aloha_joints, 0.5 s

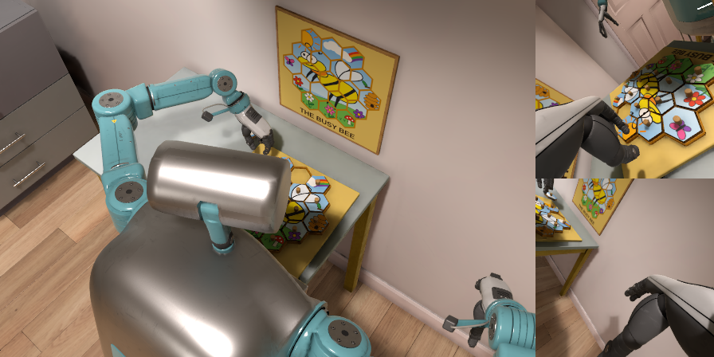R joints 76 119 -54 135 103 -50 7, 379 -403 192, 0 0 -100, 97 26 0, 96, tips 15 -12 123, 21 106 124, 4 106 125. L joints 99 62 -89 94 118 -63 -59, 529 268 78, 0 -1 -100, -15 99 -1, 13, tips 15 -27 124, 15 -66 126, 6 -44 74. Torso joints 168. Base. Camera -107 -329 1104, 44 40 -80, 61 -79 -5
[1.725, 1.089, -1.557, 1.634, 2.067, -1.106, -1.030, 0.14, 0.015, -0.027, 0.124, 0.015, -0.066, 0.126, 0.006, -0.044, 0.074, 1.331, 2.082, -0.939, 2.361, 1.798, -0.880, 0.116, 1.00, 0.015, -0.012, 0.123, 0.021, 0.106, 0.124, 0.004, 0.106, 0.125, 0.168, 0.000, 0.000, 0.000]

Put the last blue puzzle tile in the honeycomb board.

[1.677, 0.937, -1.497, 1.026, 2.139, -1.237, -1.282, 0.14, 0.015, -0.027, 0.125, 0.015, -0.066, 0.126, 0.006, -0.044, 0.075, 1.329, 2.081, -0.941, 2.361, 1.796, -0.878, 0.117, 1.00, 0.015, -0.012, 0.123, 0.021, 0.106, 0.124, 0.004, 0.106, 0.125, 0.169, 0.000, 0.000, 0.000]
